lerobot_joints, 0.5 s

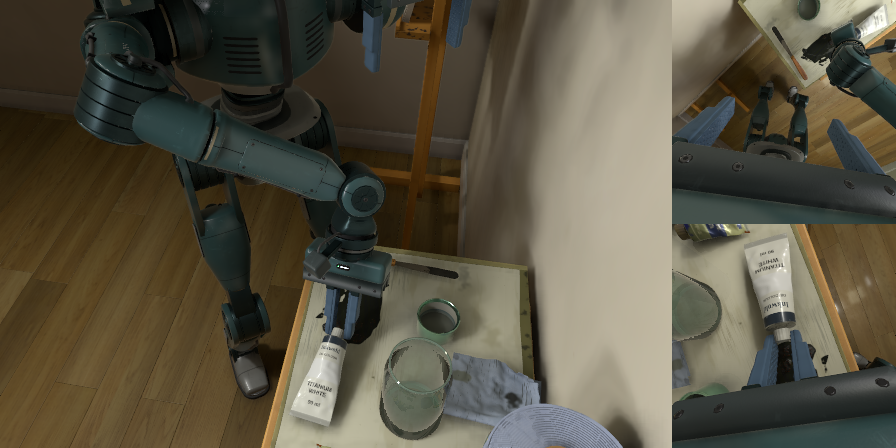R joints 109 13 -125 90 -94 71 -57, 537 -105 46, 31 -28 -91, -73 -68 -4, 17. L joints 145 16 -113 78 -39 98 -125, 412 63 378, 0 0 -100, 0 -100 0, 110. Torso joints 428. Camera 942 -336 766, -60 33 -73, 47 88 1
{"right_j1.pos": 108.8, "right_j2.pos": 13.0, "right_j3.pos": -124.6, "right_j4.pos": 89.5, "right_j5.pos": -93.8, "right_j6.pos": 71.1, "right_j7.pos": -56.6, "right_grip.pos": 15, "left_j1.pos": 144.8, "left_j2.pos": 15.8, "left_j3.pos": -113.1, "left_j4.pos": 77.7, "left_j5.pos": -38.6, "left_j6.pos": 98.4, "left_j7.pos": -125.3, "left_grip.pos": 100, "t1.pos": 428.4}

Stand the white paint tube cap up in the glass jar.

{"right_j1.pos": 114.5, "right_j2.pos": 23.4, "right_j3.pos": -115.0, "right_j4.pos": 88.7, "right_j5.pos": -79.2, "right_j6.pos": 70.6, "right_j7.pos": -51.8, "right_grip.pos": 9, "left_j1.pos": 144.8, "left_j2.pos": 15.9, "left_j3.pos": -113.1, "left_j4.pos": 77.7, "left_j5.pos": -38.6, "left_j6.pos": 98.4, "left_j7.pos": -125.3, "left_grip.pos": 100, "t1.pos": 428.4}
